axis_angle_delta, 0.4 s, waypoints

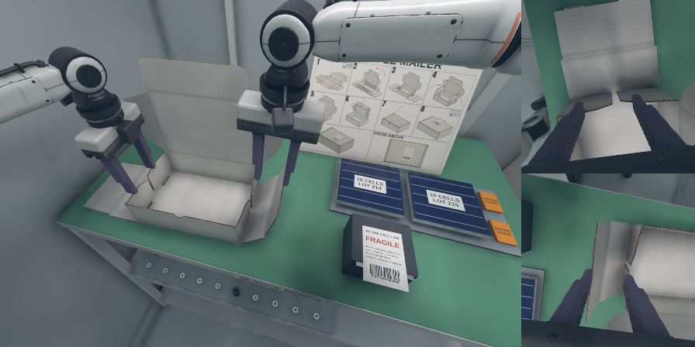R 464 -25 1021, 2 5 -100, 24 97 5, 47. L 528 292 947, 1 0 -100, 97 -22 1, 72. Base. Head 0 48. Camera 148 -1 1376, 67 0 -74, 0 -100 0

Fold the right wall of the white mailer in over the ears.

right position: -2.2 -9.3 -2.1; rotation: 0.99 -0.15 0.00 6.1
left position: -0.2 0.2 -1.1; rotation: 0.85 0.41 -0.33 0.5; gripper: 7.2
base: 0.0 0.0 0.0
